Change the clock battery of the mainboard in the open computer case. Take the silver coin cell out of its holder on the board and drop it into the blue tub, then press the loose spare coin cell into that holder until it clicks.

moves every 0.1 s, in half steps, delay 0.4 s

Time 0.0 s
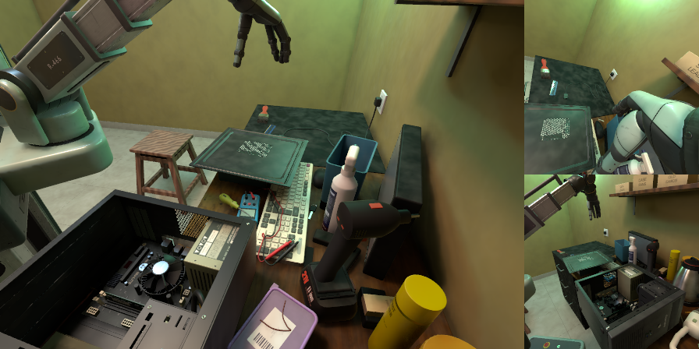C535 R498531410500600500582500557096t515488623i521606624m504606625r487607622e456493396

hold
Rm500498500
Ri498500500m500481499r500489501
Ri496500500m500456485r500458494
Ri495500500m502446462r502437467
Rm502461457r503451448
Ri498500500m502484470r502480459
Rr501497481
Rm500499494r500499493
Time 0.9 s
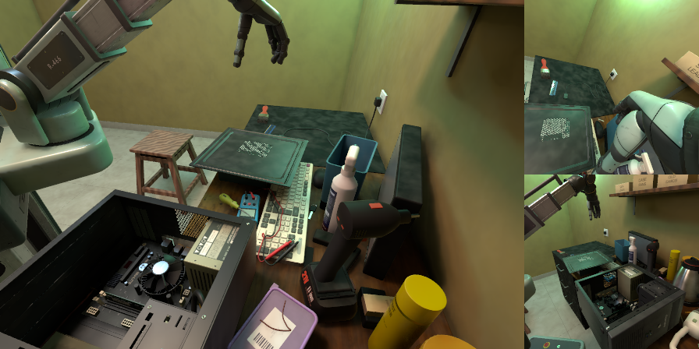C535 R498531410500600500582500557085t515488623i518605624m504570616r487575619e456493396

Ri500499500m500500496r500500495
R492504492496496500500t500503501i500496501r500501496
R481512477492492498500t500507501i500494501
R466522458486486495500t500510501i500492501
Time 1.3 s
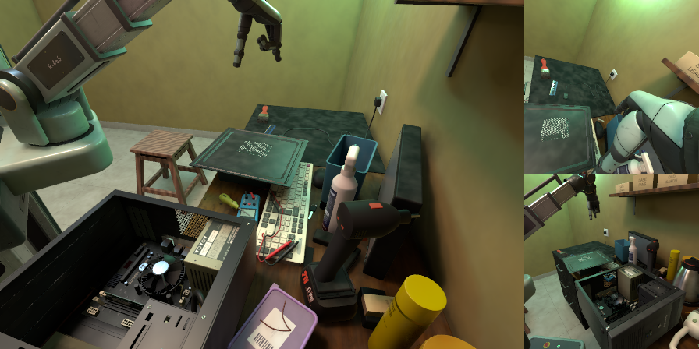C535 R498531410500600500582500557072t515488623i515605624m506544578r490540571e456493396

R455532446482480491500t500511500i500490500
R447536437479480489500t500510500i500490500
R443538433479482485500t500510500i500490500
R443536433477484483500t500510500i500490500
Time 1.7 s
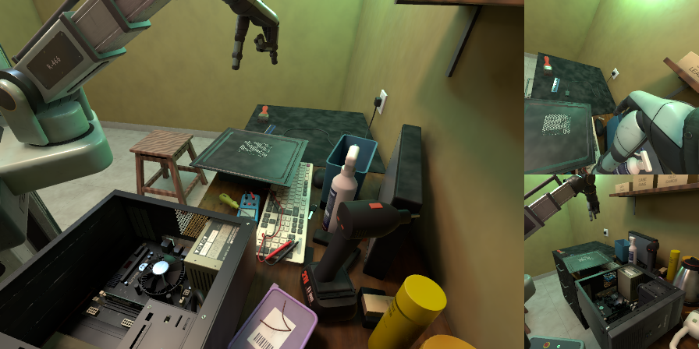C535 R496533407501600497580501560063t515493624i515600625m506544575r490540566e455494395

R443538433475484481500t500511500i500489500
R443538433475484483500t500511500i500489500
R443538433475484487500t500510500i500489500
R445538433474484493500t500509500i500489500
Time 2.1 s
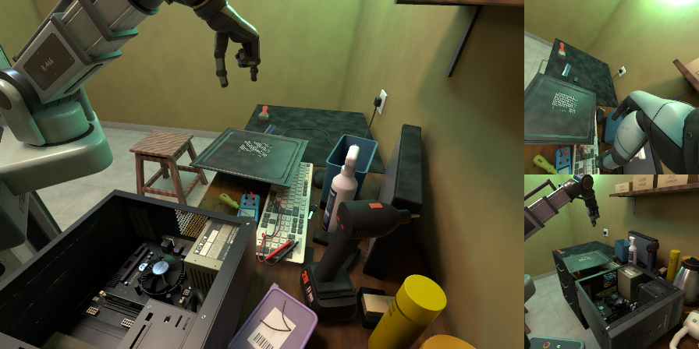C535 R486539395511598485572503569044t515506624i515586625m506544575r490540566e445499388

R445538433476484497500t500509500i500489500
R445538433478482501500t500509500i500489500
R447536431480480505500t500510500i500495500
R447536431483480511500t500506500i500496500
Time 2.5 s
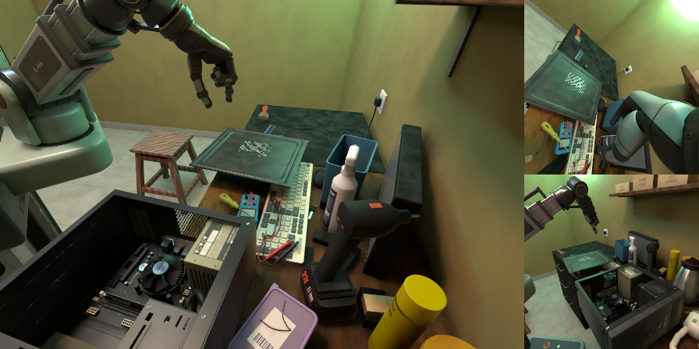C535 R476547381524593472565507576024t515519624i516572625m506544575r490540566e430507383

R447536431487478515500t500504500i500497500
R447536431491476518500t500501500i500499500
R447536429495472518500t501513496i502487496m500500498r500500499
R449536429497472518500t500502500i500499500m500499500r500499500
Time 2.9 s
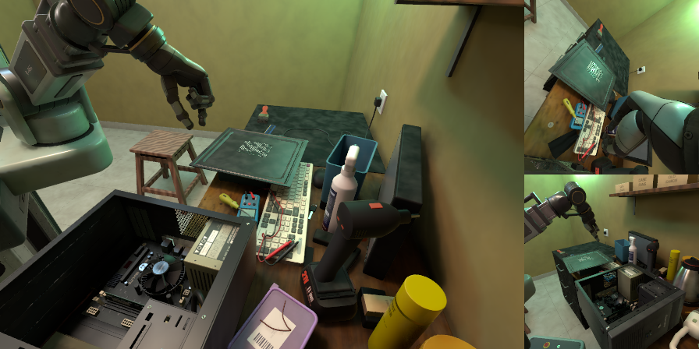C535 R465554368527589462555518582007t515531625i516561625m506544574r490540566e421513376

R449536429499472518500t500506498i501495498m500500499r500500499
R447536429501474516500t499496502i499506502m500500501r500500501
R445536429502476510500
R447538431502478506500
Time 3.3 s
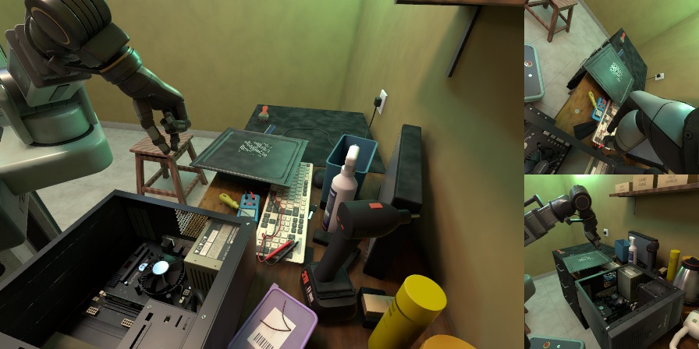C535 R455561354525589462538526588000t516538623i517553624m506544573r490540566e418516365

R449544433502478504500t500499500
R453554442506480504500
R458568454510480506500
R469580470511482511500
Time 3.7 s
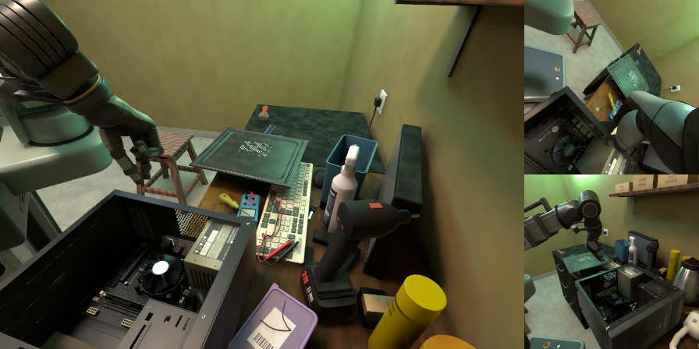C535 R445568341524591467521528594000t515535625i516558626m506544574r490540566e416520351

R481588487513484515500
R490590500515488515500
R494592508517488515500
R497584512515490515500
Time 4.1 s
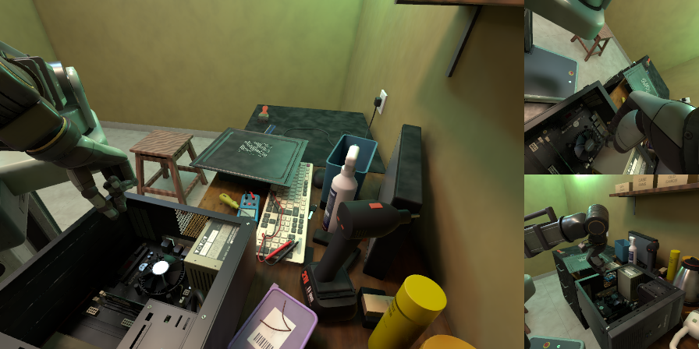C535 R436579331526593475507524597001t515535624i516559626m506544574r490540566e411528338

R499570516513492513500
R501544514508496508500
R502520508504498504500
hold
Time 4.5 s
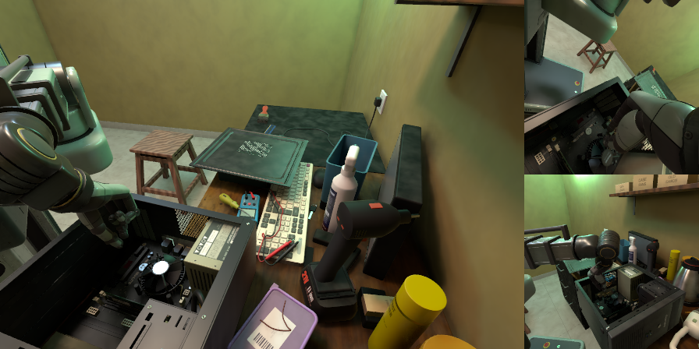C535 R433597331519597487496514599001t515535624i516559626m506544575r490540566e414543331

R500500502
hold
hold
hold
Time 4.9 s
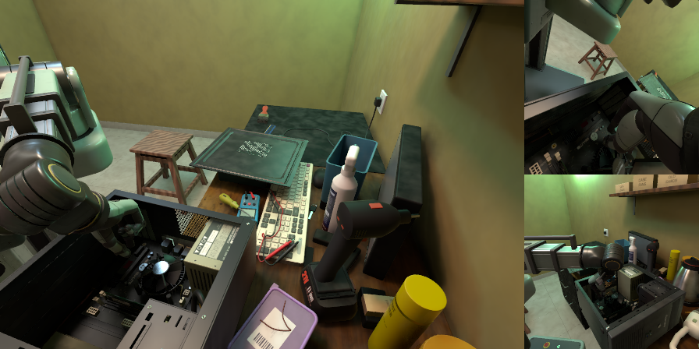C535 R433605333514599493493508599001t515535624i516559626m506544575r490540566e417552330

hold
R504496502
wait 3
R502524506504498502500
R503548512506496504500
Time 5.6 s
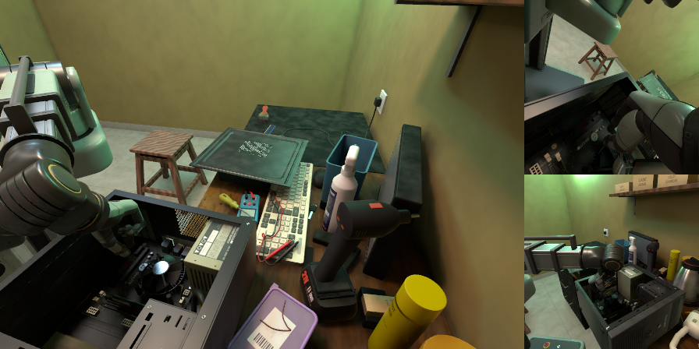C535 R433605333514599493493508599001t515535624i516559626m506544575r490540566e417552330

R503564516508496504500
R503564516508496504500
R501558512
R502550506502498502500
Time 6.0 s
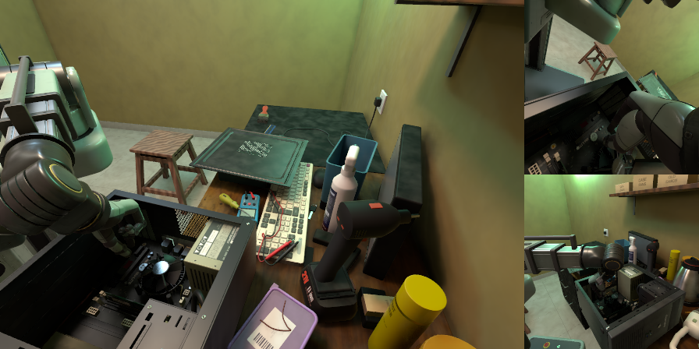C535 R433606333514599493493508599001t515535624i516559626m506544575r490540566e418553330

R502530504
R502512502
hold
hold
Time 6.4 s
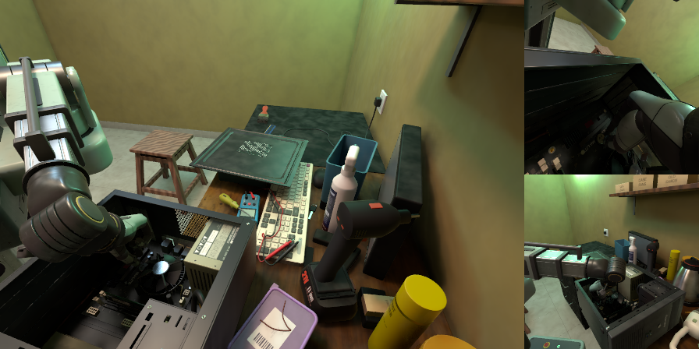C535 R434618336511599498490503599001t515535624i516559626m506544575r490540566e420564330

R500500500
R500502500
R500504498
R500504500
R500504500
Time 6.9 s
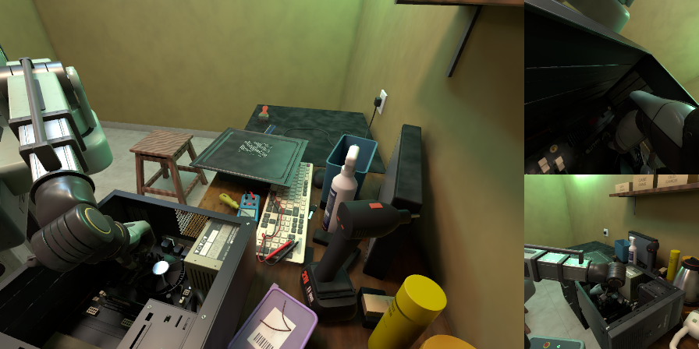C535 R434622336511599499490503599001t515535624i516559626m506544575r490540566e420567330

R500504502
R502504502
R502504502
R502498502
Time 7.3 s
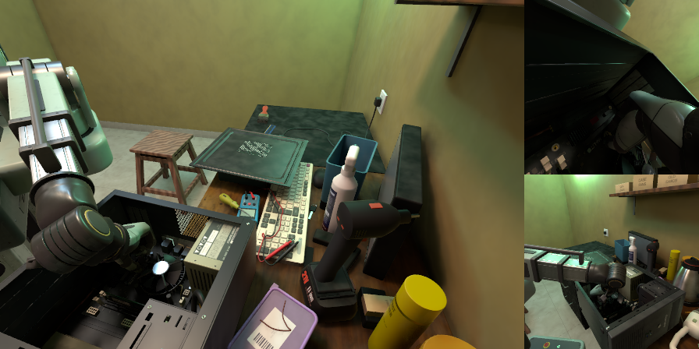C535 R434623336511599498490503599001t515535624i516559626m506544575r490540566e420568330

hold
hold
hold
hold
